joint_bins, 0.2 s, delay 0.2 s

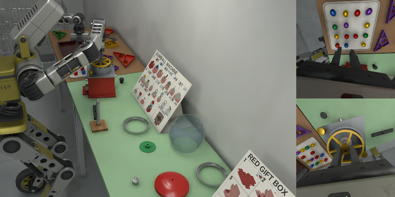R joints 114 -7 -94 63 -66 94 83, 438 94 211, 0 0 -100, -23 -97 0, 25. L joints 123 75 -110 110 -78 99 -71, 379 363 157, 0 0 -100, 97 -26 0, 26. Torso joints 319. Base. Camera 29 -1518 1024, 34 77 -54, 92 -38 5

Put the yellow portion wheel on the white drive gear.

124 129 125 132 126 123 132 34 128 128 128 128 128 128 128 61 128 128 128 128
